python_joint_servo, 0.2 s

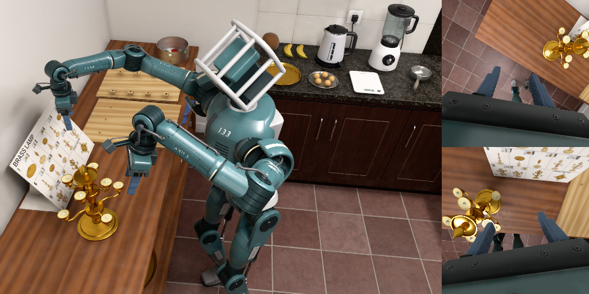R joints 111 44 -100 64 -79 100 33, 556 -347 412, 0 0 -100, -22 -98 0, 80. L joints 135 40 -98 89 113 -98 38, 469 192 578, 30 -6 -95, -21 -98 0, 55. Torso joints 485. Base. Camera 608 947 1407, -35 -64 -68, -90 44 4
right.servo_j([1.932, 0.768, -1.743, 1.125, -1.373, 1.754, 0.570])
right.gripper.move(0.080)
left.servo_j([2.362, 0.699, -1.714, 1.548, 1.979, -1.709, 0.661])
left.gripper.move(0.055)
torso.move(0.485)
base.move(0.000, 0.000, 0.000)

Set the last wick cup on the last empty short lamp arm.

finish()
